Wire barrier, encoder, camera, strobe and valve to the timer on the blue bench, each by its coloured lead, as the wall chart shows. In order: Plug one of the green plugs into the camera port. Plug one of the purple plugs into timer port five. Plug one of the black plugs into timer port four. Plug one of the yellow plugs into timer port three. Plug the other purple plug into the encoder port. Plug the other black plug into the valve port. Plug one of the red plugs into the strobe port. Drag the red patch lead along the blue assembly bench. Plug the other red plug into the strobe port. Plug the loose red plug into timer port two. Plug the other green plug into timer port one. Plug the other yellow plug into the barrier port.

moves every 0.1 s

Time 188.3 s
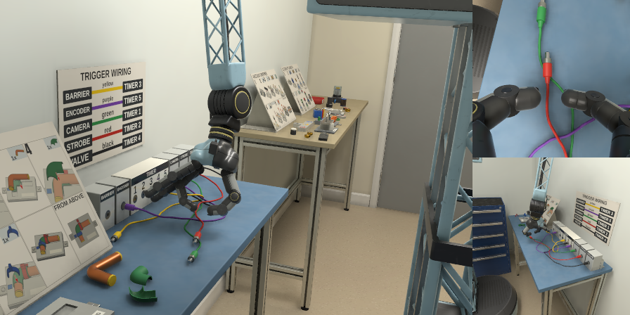C514 R485607533481588455402488517023t500476657i530625656m500522660r470625657e488430567

R498505495500497500500
R497510490500494500500
R496516487
R498517488
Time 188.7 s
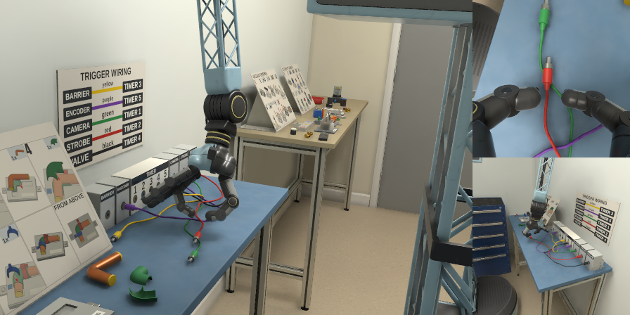C514 R484610529484587454401488512023t500476657i530625656m500522660r470625657e486434565

R500517491
R500516495
R499513496
R499509498e504509504
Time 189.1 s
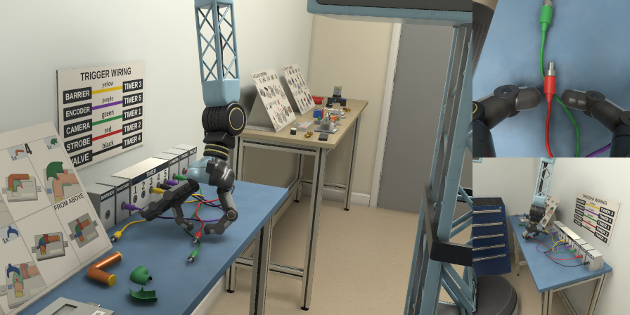C514 R484617527484587454401488512023t500476657i530625656m500522660r470625657e485441566

R500506500
R501504501
R500502500
hold
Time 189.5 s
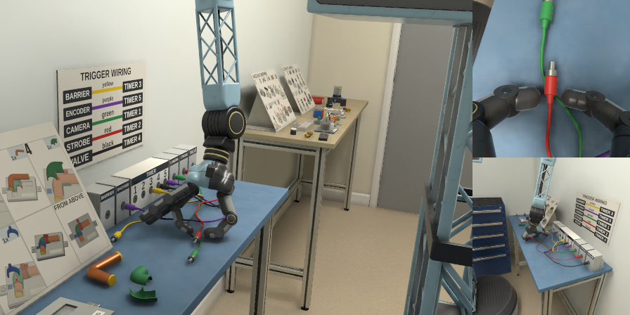C514 R484619527484587454401488512023t500476657i530625656m500522660r470625657e486443567

hold
hold
Rt500503501m500497500
Rt500505501m500495500
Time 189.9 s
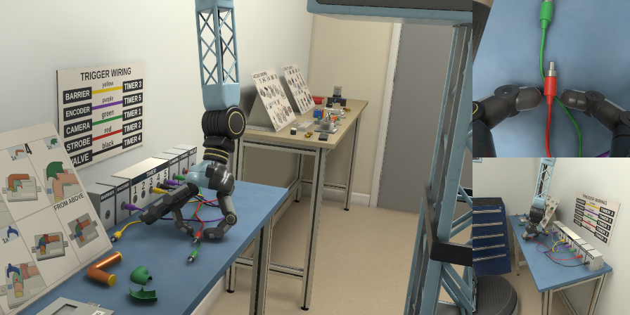C514 R484619526484587454401488512020t500477658i530625656m500521660r470625657e486443567

Rm500495500
Rt500504500m500495500
Rt500504500m500495500
Rm500495500
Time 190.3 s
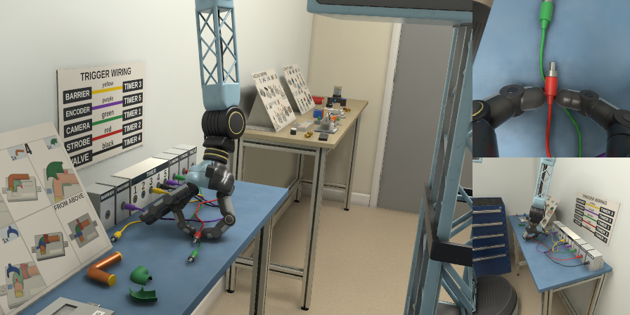C514 R484619526484588454401488512010t500482659i530625656m500515660r470625657e486443567

Rt500500499m500498500
Rt500501498i500498502m500497498r500498501
Rt500503498i500493506m500495497r500495505
Ri500493506r500493506
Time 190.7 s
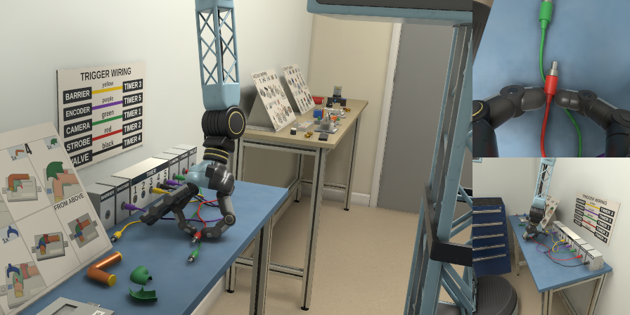C514 R484619526484588454401488512008t500482658i530621660m500513660r470622659e486443567

R500498500i500492506r500492506
R500495500i500492506r500492506
R500492500i500492506r500492506
R500490500i500492505m500495498r500492505
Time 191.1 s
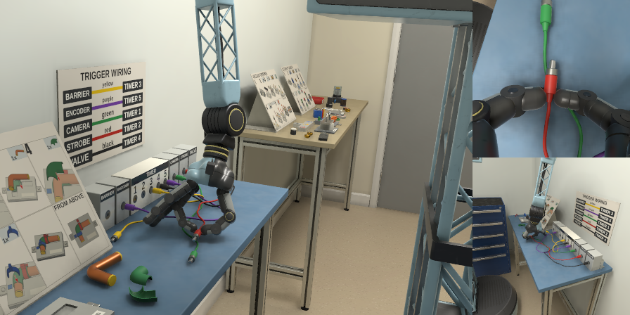C514 R484616527484588454401488512008t500482658i530612667m500513660r470612667e486441566

R500487500i500492505r500492505
R500484500
R500486500i500494503r500494503
hold
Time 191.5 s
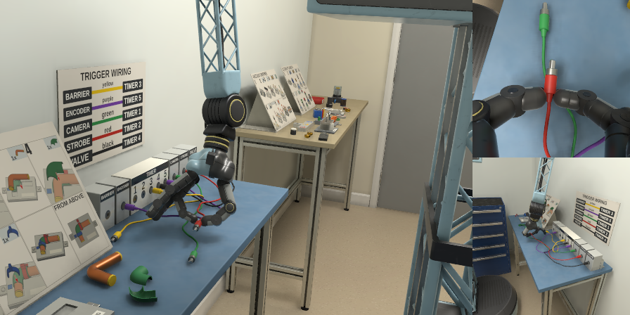C514 R484611527484588455401488512008t500482658i530603672m500513660r470604672e486435566

hold
hold
R498487504500505500500t500507496i500503499m500489494r500503499
R495475510500511501500t500509495i500504498m500487492r500504498
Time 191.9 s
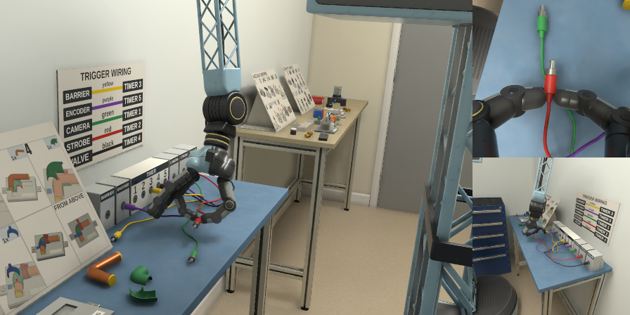C514 R483608528482588455402488516007t500482658i530604672m500513660r470604672e486434566

R493471517500518501500i500504498m500486492r500504498e530472518
R492478519500523501500t500510495m500485492e536479522
R490486521500526502500t500510494i500501500m500484491r500501500e534488521
R489492521500528502500t500511494i500499500m500483491r500499500e525496515
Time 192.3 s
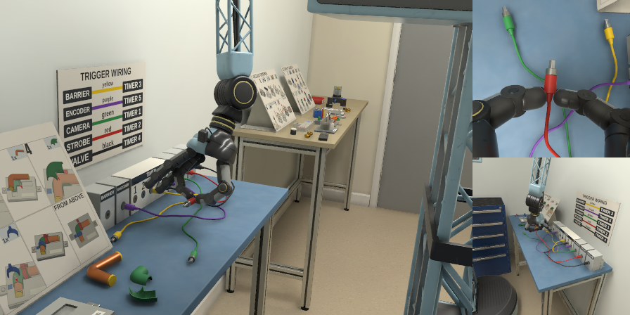C514 R479600536467587464412486546007t500482658i530607670m500513660r470607670e499424573

R489498521500528503500m500483490
R490501521501528502500t500512493i500499500m500482489r500499500
R490503521501528502500m500481488
R489504521501529502500t500513492
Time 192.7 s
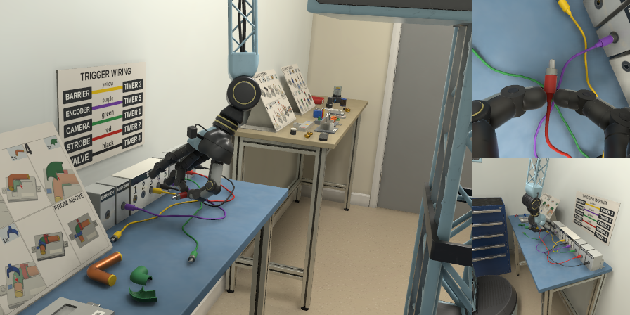C514 R474600545454587480437484576007t500482658i530605671m500513660r470605671e503425576

R489506521502529502500
R490506521502528502500t500514492i500499501m500479487r500499501
R490506521502528502500
R489507521503528501500t500515491i500498501m500478486r500498502
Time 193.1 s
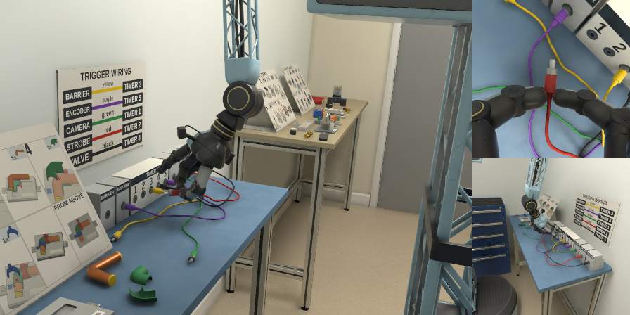C514 R470602554448586501472482594007t500483659i530604671m500513660r470605671e502429576

R488508520503529501500
R487508519503528501500t500515490i500498501m500477485r500497501
R486510519503528501500t500516490i500498501m500476484r500498501
R485512519503527500500
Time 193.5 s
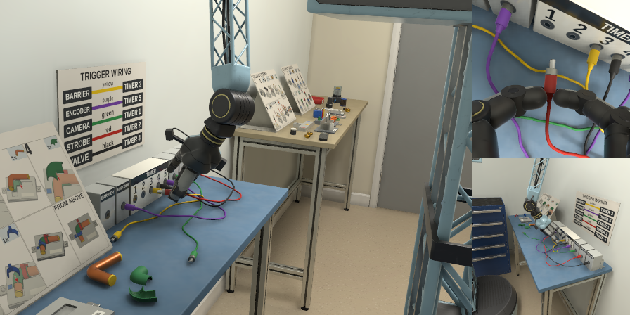C514 R465606563452585523510480597007t500483659i530602672m500513660r470602673e496433573

R482516514502524500500t500517489i500497502m500475483r500498501
R481516509502518500500
R487512505502510500500t500517488i500497502m500474482r500497501
Rt500518488m500473481r500498501
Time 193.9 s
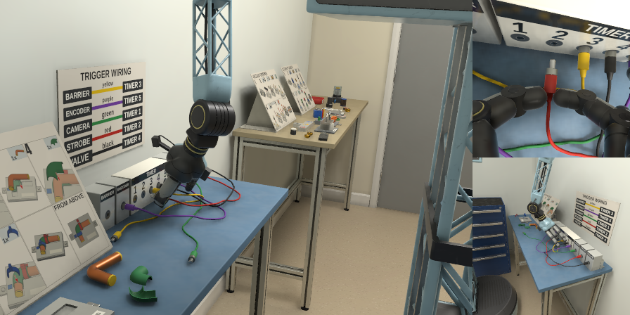C514 R459611567459584534531478592007t500483659i530599674m500513660r470599674e488439568

hold
Rt500516489i500497501m500477484r500496502
Rt500512492i500494502m500481489r500493503
Rt500509494m500486492
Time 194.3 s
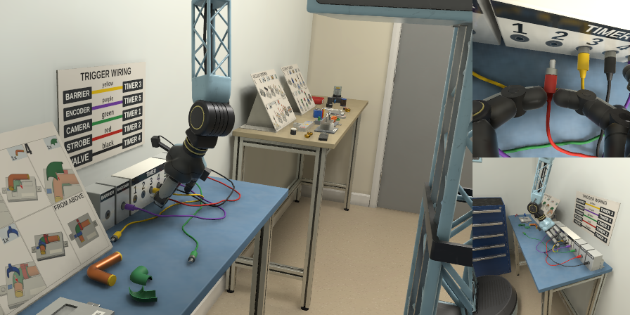C514 R459611567459584534531478592007t500483659i530594676m500513660r470594676e488439568

Ri500509496r500509495
Ri500518490r500518490
Ri500518490r500518490
Ri500517489r500517489
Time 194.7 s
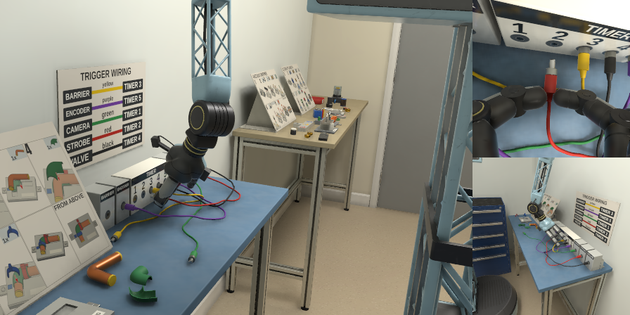C514 R459611567459584534531477592007t500483659i530611667m500513660r470610667e488439568

Ri500515489r500514490
Ri500513490r500512491
Rr500509493
hold
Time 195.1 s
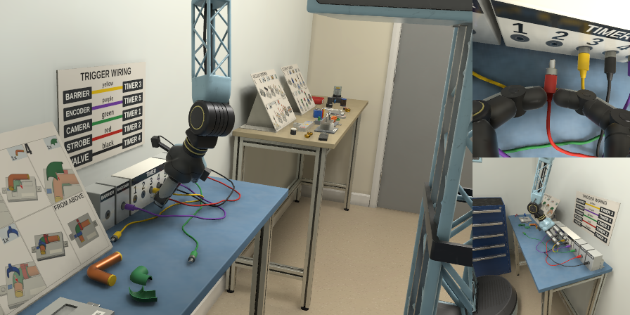C514 R459611567459584534531477592007t500483659i530626656m500513660r470625656e488439568

hold
hold
R496500502
R491501504500499501500
R489500505
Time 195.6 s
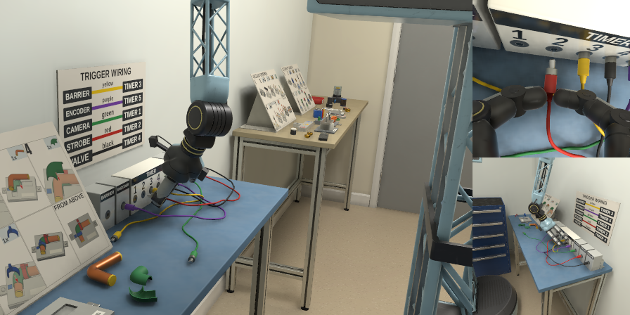C514 R457612567458584534530478593007t500483659i530626656m500513660r470625657e487440567

R491500504
R492499503
R494500502
R495500502501500501500
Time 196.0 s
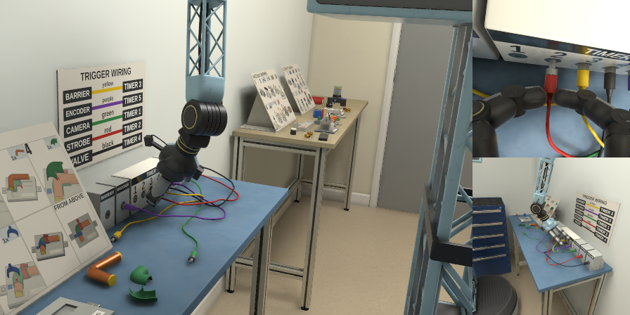C514 R454612569458584534530478593007t500483659i530626656m500513660r470625657e487439567

R496500502501499503500
R496501502503498508500e509514508
R496501502504497512500
R497502501505497515500
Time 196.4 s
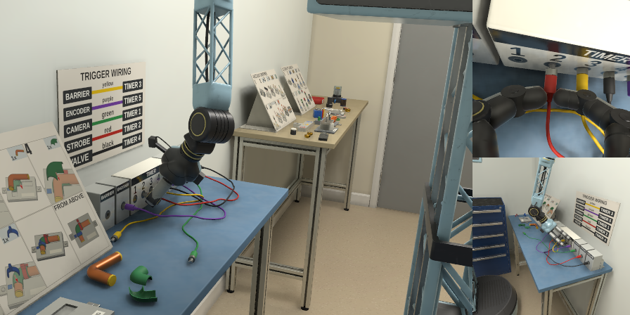C514 R453612569448577536530477593007t500483659i530626656m500513660r470625657e490444570

R496500501505497515500
R494500502503498510500
R492499503
R490499504
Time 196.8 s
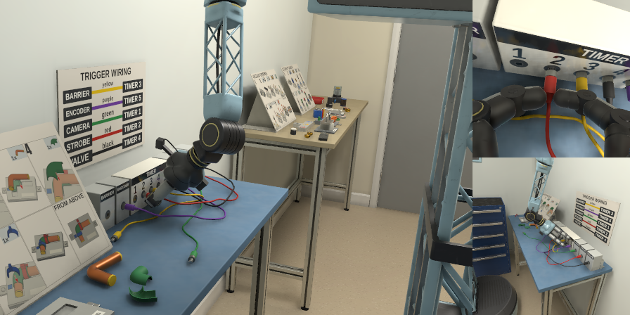C514 R452612569439570537531478593007t500482658i530626656m500513660r470625657e496451574

R489500505
R490500505
hold
hold
R496500501t500507497m500489495
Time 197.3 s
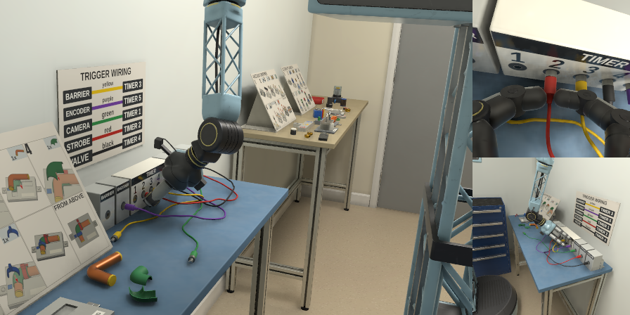C514 R451612570438570537530478593007t500482658i530626656m500513660r470625657e496451574

R500501500t500502499m500496499r500501500
R502501499t500499500m500500501
R503499499m500501500
R505492498503500499500t500498500
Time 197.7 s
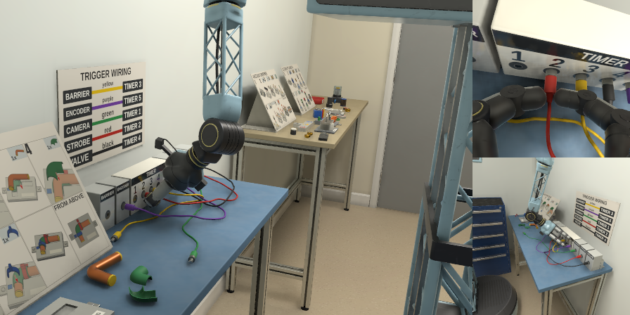C514 R452611570438569537530478593008t500482658i530626656m500513660r470625656e496451574

R508483496505498498500m500502499
R511476488503490497500t500496500m500506500
R514473479499480496500t500494500i500499501m500508500r500499500
R517479472497474496500t500496500
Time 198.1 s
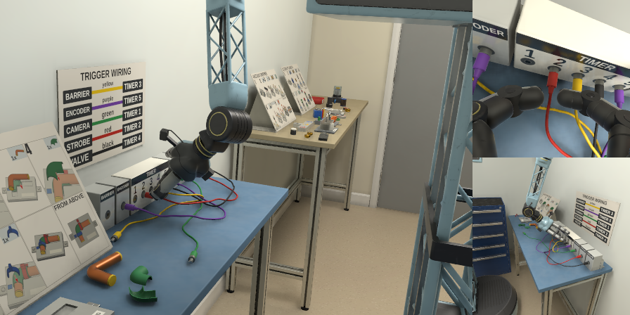C514 R456603565436570531517473595017t500478658i530626656m500518660r470625657e495442573

R519487469497472495500
R519494466497471495500
R519497466497470495500r500501500e499485498
R521499466497470494500e497489496
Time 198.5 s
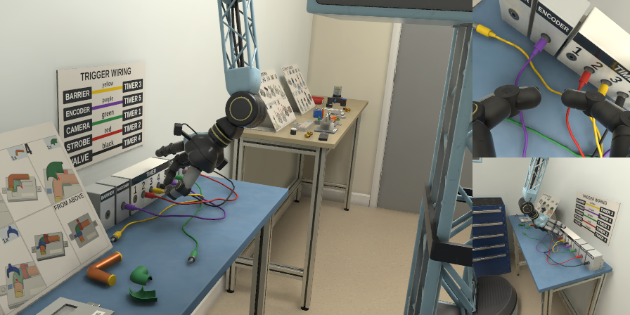C514 R463599551434575503478476595023t500476658i530625657m500522660r470625656e496434573

R520500466498471494500
R520501466499471494500
R521503465499471494500
R520504465500470494500
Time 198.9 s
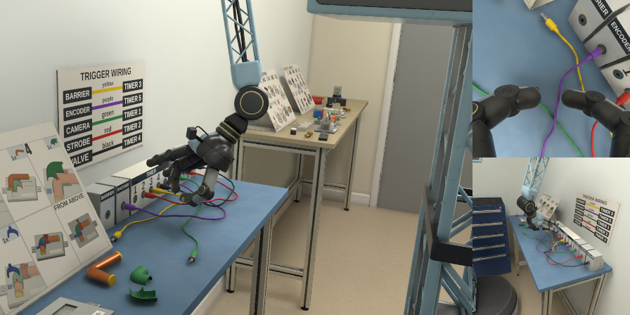C514 R472600537444580478441480578023t500476658i530625657m500522660r470625657e492431570

R520506465501470494500
R520509465502471494500
R520512464502471494500
R518516466502472494500e466512470
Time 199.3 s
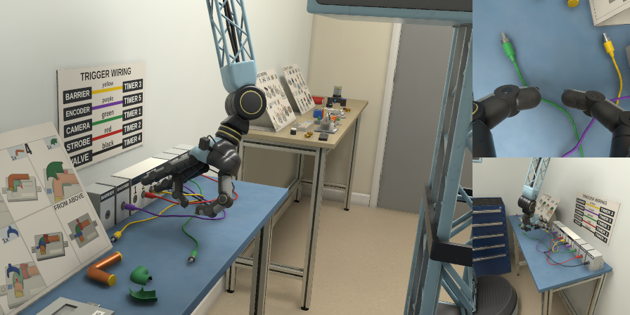C514 R480603523462584461414483548023t500476658i530625657m500522660r470625657e483432562

R513520469503474494500e465513468
R507521475503478496500e470516471
R502519483502484497500
R501512492501492498500
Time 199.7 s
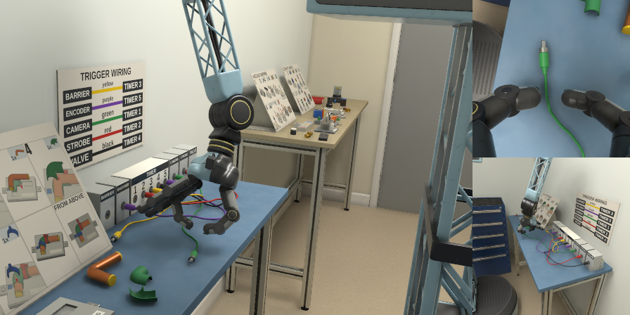C514 R484611512480587456403487519023t500476658i530625657m500522660r470625657e471438551

R500505498501497499500
hold
hold
hold
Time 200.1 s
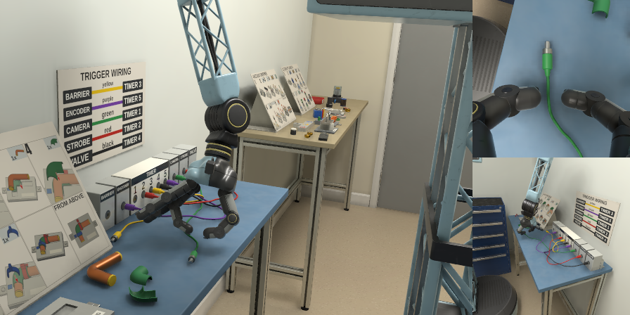C514 R484612512482588456402488516023t500476658i530625657m500522660r470625657e470439550

R498505490500497500500
R497511481500495500500
R497514479500496500500
R498513486500498500500
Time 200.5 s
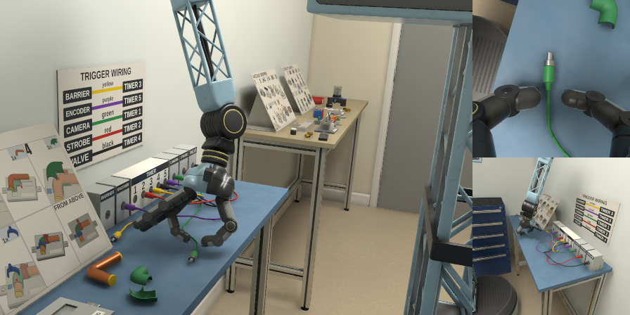C514 R483616506484588455401488512023t500476658i530625657m500522660r470625657e467443547

R499511491
R500509493
R500507494
R499505497
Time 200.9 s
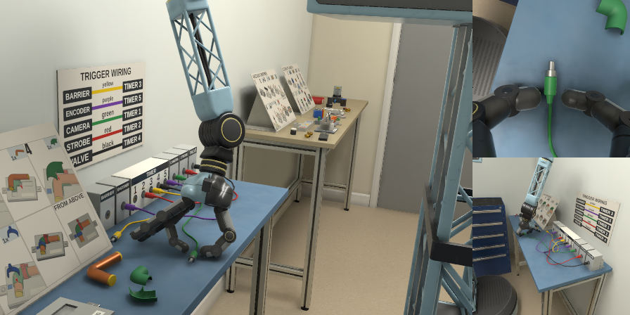C514 R483619503484588455401488511022t500477657i530625657m500522660r470625657e466447545

hold
hold
hold
Rt500502501m500497500
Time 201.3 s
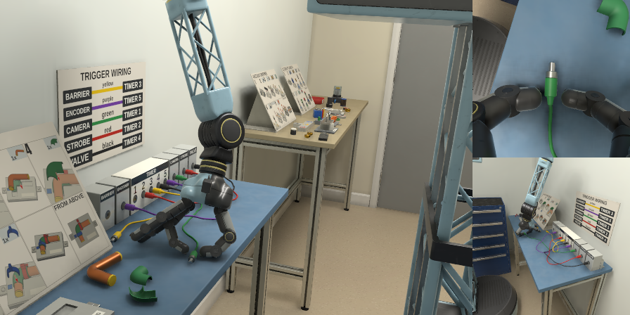C514 R483620503484588455401488511022t500477656i530625657m500522660r470625657e466447545

Rt500503501m500495500
hold
Rt500503501m500495500
Rm500495500
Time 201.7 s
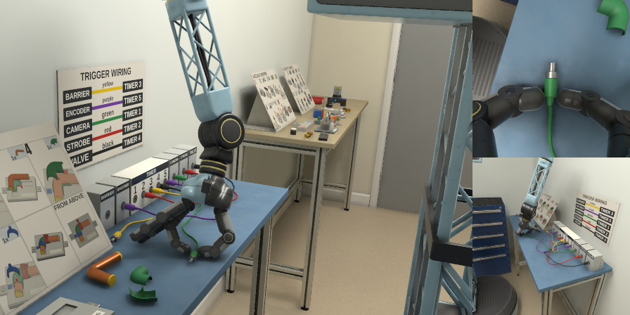C514 R483620503484588455401488511012t500481656i530625657m500516660r470625657e466447545

Rt500502502m500495500
Rt500502501m500495500
Rt500499501i500499501m500499499
Rt500500499i500496503m500496497r500497503
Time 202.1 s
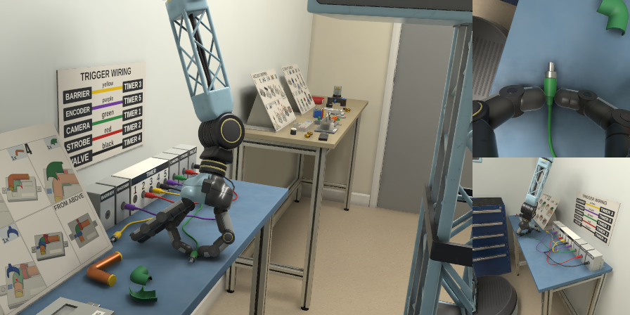C514 R483620503484588455401488511009t500481657i530625657m500514660r470625657e466447545

Ri500493506r500492506
R500500500t500502500i500493506m500495498r500491508
R500496501i500492506r500492506
R500493500i500492506r500492506
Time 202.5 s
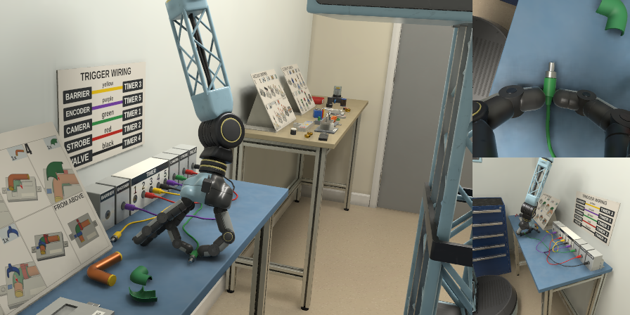C514 R483619503484588455401488511008t500481657i530615665m500512660r470615665e466447545

R500490500i500493505m500498499r500493505
R500487500i500494504
R500484500i500497502r500498501
R500486500i500499500r500500499
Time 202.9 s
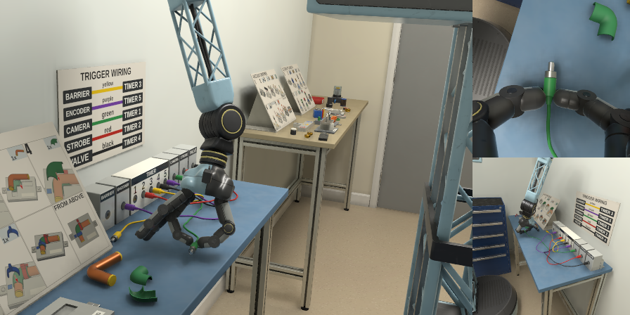C514 R483614503484588455401488511008t500481657i530609669m500513660r470609669e466442545

R500492500
hold
hold
R498488505500505500500t500503499i500502499m500496499r500501500
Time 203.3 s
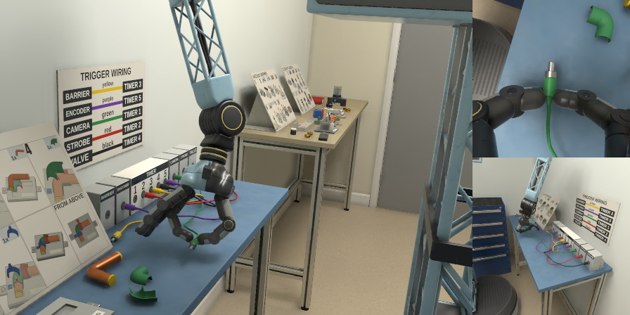C514 R483612503484588455401488512008t500481657i530609668m500513660r470610668e466440545

R496475510500511500500t500505498i500501500m500492497r500499501
R493468517500518500500t500508496i500496503m500488494r500495503
R492472522500522499500i500493504r500493504
R489481527500526499500t500509495m500486493r500492505
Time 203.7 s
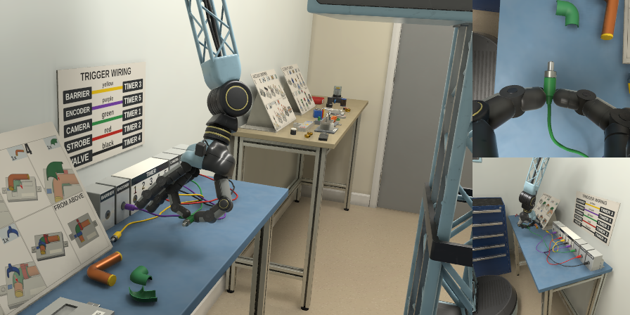C514 R480601511474588461408489537007t500482657i530605671m500512660r470605671e471429550

R488490529500528500500t500510495i500495503m500486492e517489517
R488497530500529500500i500497502m500485492r500497502e515499515
R487501530500529500500t500511494i500498501m500484491r500499500e513500514
R487504531500529500500i500500499m500483490r500502499e513503514
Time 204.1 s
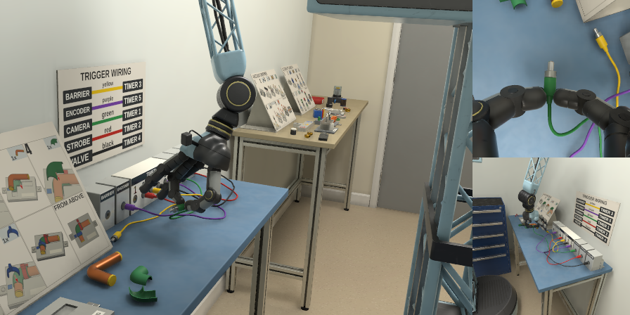C514 R474600523461588474430490570007t500482658i530602673m500512661r470601673e478426556

R487505531500529500500t500512493i500502498m500482489r500503498e510504511
R488505531500529500500i500503498r500503498
R487505531500529500500t500513492m500481488
R487505530500529500500m500480488
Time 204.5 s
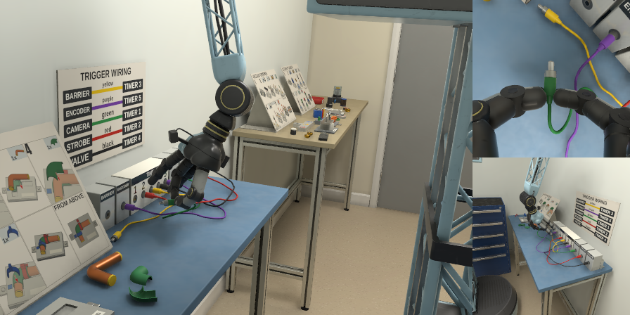C514 R469602536454588491464491593007t500482658i530604671m500513661r470604671e482427561

R487506530501529500500
R487507530501529500500t500514492i500500501m500479487r500500501
R485508529500529500500e494505496
R484509529500529499500t500515491i500498501m500477486r500498501e491505493
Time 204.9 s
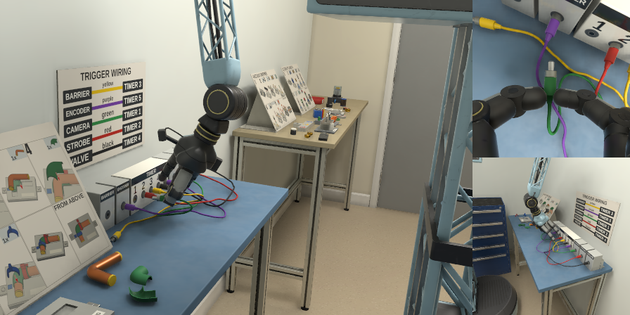C514 R463605548455589509504492600007t500482658i530605672m500513661r470605672e483429562

R483511526500528499500e488509490
R481515519501524500500t500515490i500498501m500476484e486514489
R481518512501518500500t500516489i500498501m500475483r500498501e484517487
R487512505501510500500t500517490m500473481
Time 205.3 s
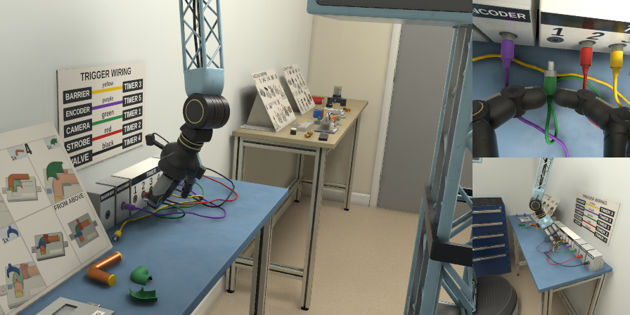C514 R456611556460589522534492594007t500483658i530602673m500513661r470602673e479434559

R495505501
Ri500497502m500472481r500497502
R500500500t500515492i500494503m500476485r500493503
Rt500512494i500492504m500481489r500492504
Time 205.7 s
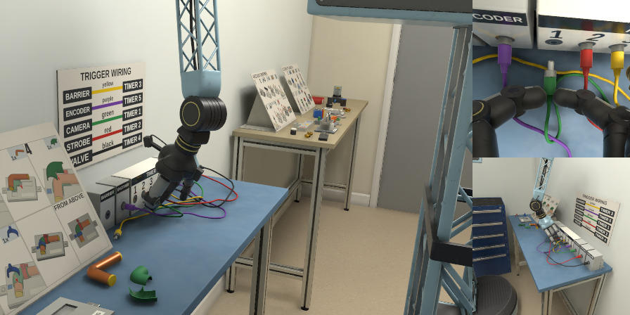C514 R456611556460589523535491593007t500482659i530597675m500512662r470598674e477435557

Rt500511494i500495502m500483490
Rt500512493i500510495m500481488r500508496
Ri500518490r500518490
Ri500517490r500517490
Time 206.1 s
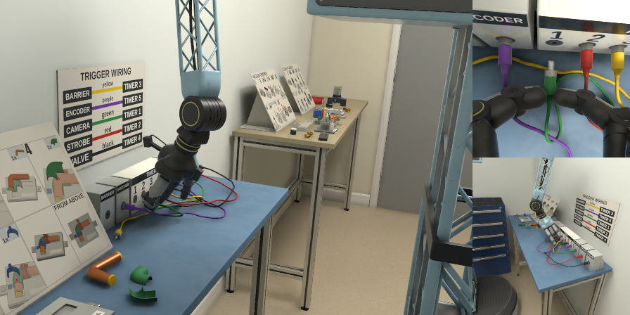C514 R456611556460589523535491593007t500482659i530607670m500512662r470608670e477435557

Ri500517488r500517488
Ri500516487r500515488
Rr500512490
Ri500507494
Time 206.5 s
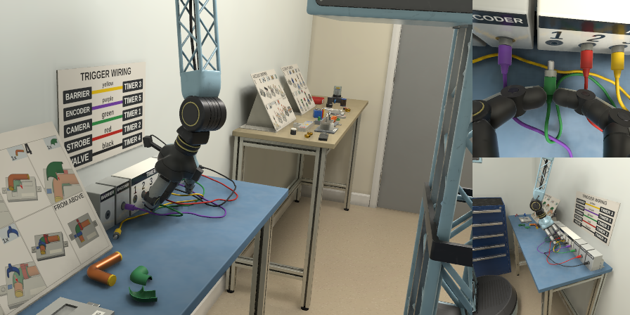C514 R456611556460589523535491593007t500482659i530624657m500512662r470624657e477435557

Rr500503497
hold
hold
R495499504
